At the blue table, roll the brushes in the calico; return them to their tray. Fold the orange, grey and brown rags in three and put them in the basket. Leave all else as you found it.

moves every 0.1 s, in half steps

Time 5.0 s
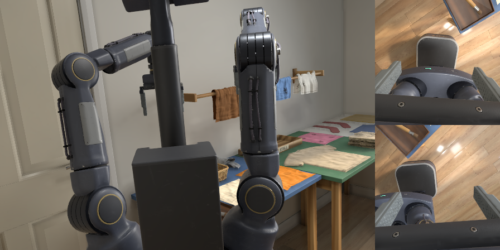C512 R553534520500600500600500506110e538501449 L475543516500600500600500505110e426504458

B479459532
B482465526
B486473521
B490481515
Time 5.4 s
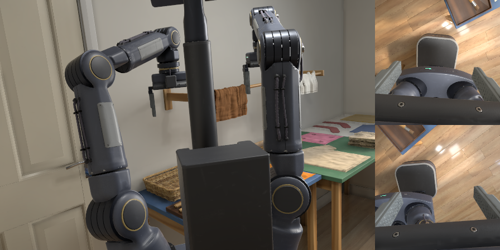C512 R561534519500600500599500514110e551501446 L484543507500600500599500514110e439504446

B495490508
B499495503
B501494504
B504487508
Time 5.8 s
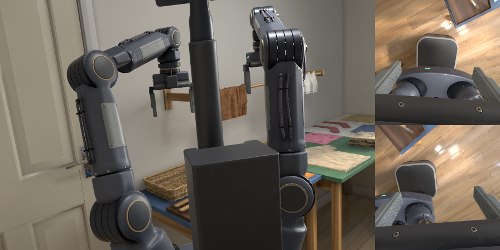C512 R561533520500600500599500516110e554501446 L484543507500600500599500516110e442504444

B506478513
B508470517
B510463521
B513457525
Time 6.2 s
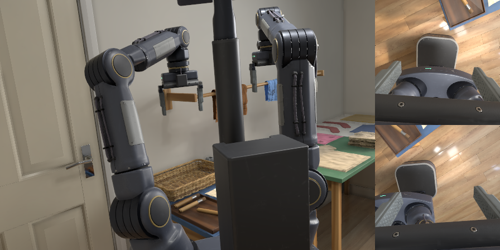C512 R567533527500600500598500520110e563501454 L491543511500600500598500520110e452504446

B515452529
B517446533
B518441535
B519438536
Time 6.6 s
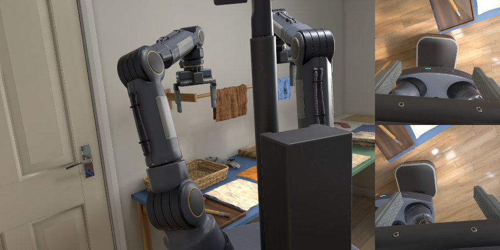C512 R579533545500600500595500530110e580501469 L504543521500600500595500530110e470504452

B521434539
B522432540
B523429543
B522429542
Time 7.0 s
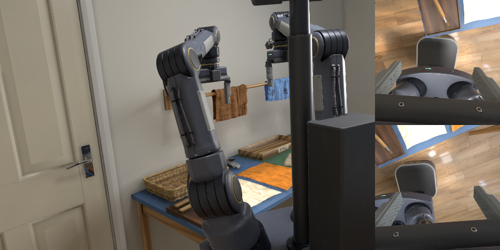C512 R590534567500600500591500541110e600501492 L519543535500600500591500541110e492504461

B522430542
B523429542
B521433540
B521433540
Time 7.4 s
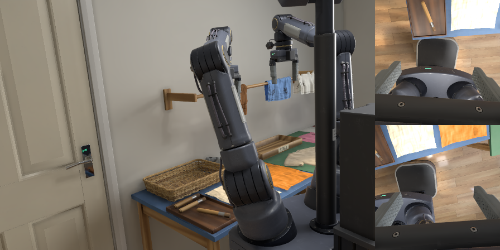C512 R597534590500600500586500552110e617501516 L531543549500600500586500552110e513504474

B519437538
B518441534
B516446532
B515453528
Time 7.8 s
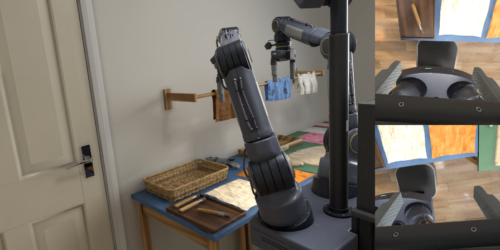C512 R603534610500600500580500560110e629501539 L540543563500600500580500560110e530504486

B512460524
B510466520
B508473516
B506481511
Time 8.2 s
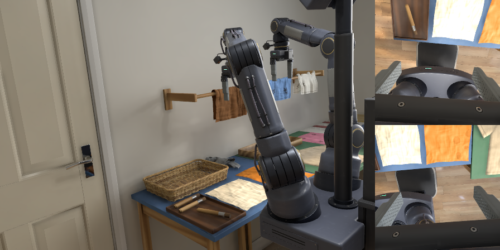C512 R604533621500600500577500564110e635501553 L544543570500600500577500564110e540504494

B503488507
hold
hold
hold
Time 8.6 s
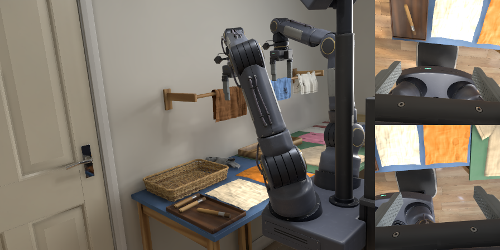C512 R604533622500600500576500565110e636501556 L545543571500600500576500565110e542504495

hold
hold
hold
hold
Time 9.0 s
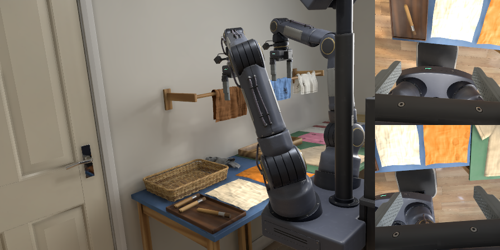C512 R604534622500600500576500565110e636501556 L545543571500600500576500565110e542504496

L489518497500510500470
L476538499500520500500
L466552501500528500500
L465556502500530500500
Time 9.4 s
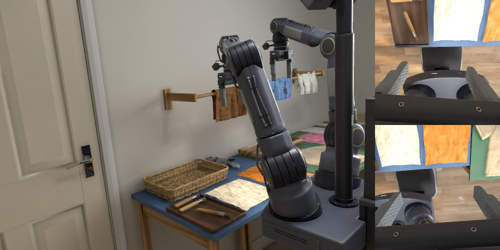C512 R604533622500600500576500565110e636501556 L540552572500600500585500553082e540505495

L462562502500534500500
L459564502500536500500
L456568502501538501500
L455570501501538501500
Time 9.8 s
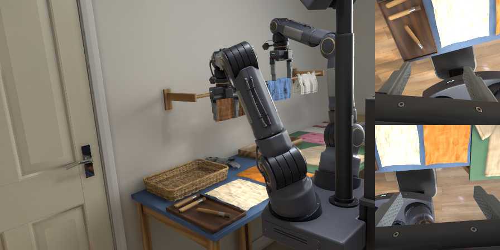C512 R604533622500600500576500565110e636501556 L531565573500600500596500529080e537506495

L453574502500538500500
L452576504500540500500
L452576504500540500500
L451578502501540501500
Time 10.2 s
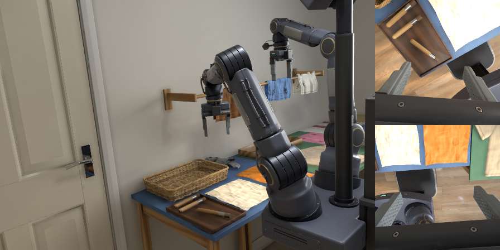C512 R604533622500600500576500565110e636501556 L521582574500600499600500501080e532508497

L452578504503540500500
L452578504500540500500
L453578505500538500500
L455578507500536500500
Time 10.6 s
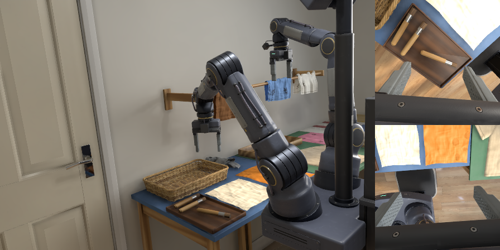C512 R604533622500600500576500565110e636501556 L511598575501600499596499473080e526512502

L456574505501534501500
L455574507501534501500
L455578509501532501500
L454582511500532500500
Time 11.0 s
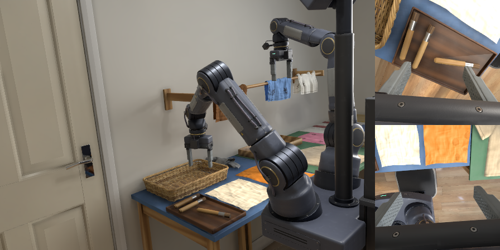C512 R604533622500600500576500565110e636501556 L501615577500600500587500451080e518518509

L452586512500532500500
L451588514501532501500
L454584514501530501500
L459576511501526501500
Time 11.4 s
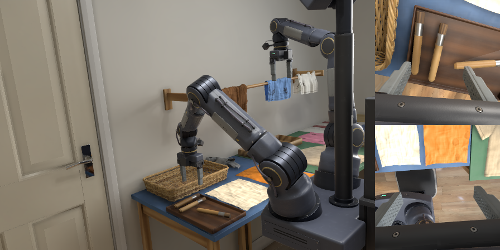C512 R604533622500600500576500565110e636501556 L492631579500600499575499434080e510529517

L466562509501522501500
L475548506500516500500
L486524503500508500500
hold
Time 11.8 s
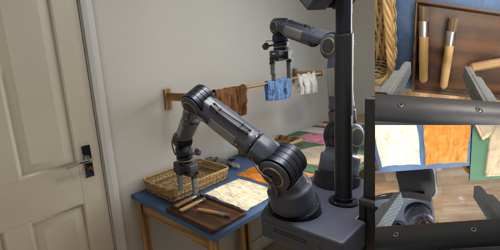C512 R604533622500600500576500565110e636501556 L486641581500600499567499426080e505536521

L500498500
L501498499501500501500
hold
hold
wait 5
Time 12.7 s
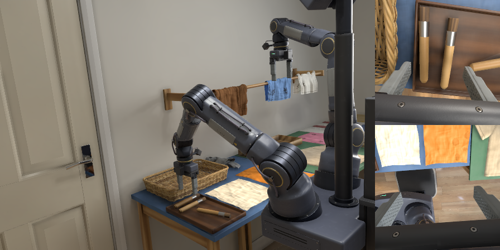C512 R604533622500600500576500565110e636501556 L486641581500600500567500426080e505536520

L503516500
L506534503500498500500
L506544503
L506540503500498500500
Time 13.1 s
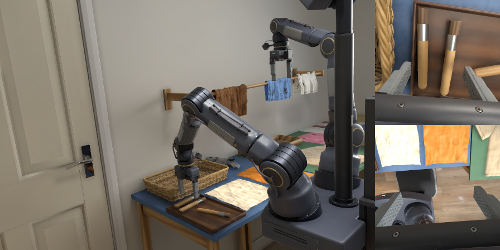C512 R604533622500600500576500565110e636501556 L487647582500600500567500426080e504539523

L503530500
L501522499
L501514499
L501510499
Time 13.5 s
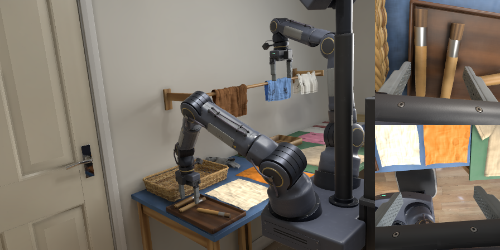C512 R604533622500600500576500565110e636501556 L487653582500600500568500427080e503542525

L503506497
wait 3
L501498499500500500478
hold
hold
